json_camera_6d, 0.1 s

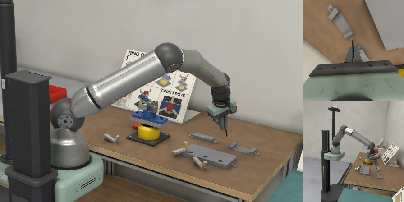R 295 104 2026, 14 79 59, -87 39 -32, 4. Base. Camera 1691, 4 -95 -32
{"arm": {"position": [0.295, 0.104, 2.026], "rotation": [0.482, 0.469, -0.740, -0.865, 0.390, -0.316], "gripper": 0.004}, "base": [0.000, 0.000, 0.000]}

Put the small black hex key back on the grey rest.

{"arm": {"position": [0.347, 0.124, 2.018], "rotation": [0.689, 0.369, -0.623, -0.701, 0.558, -0.444], "gripper": 0.000}, "base": [0.000, 0.000, 0.000]}
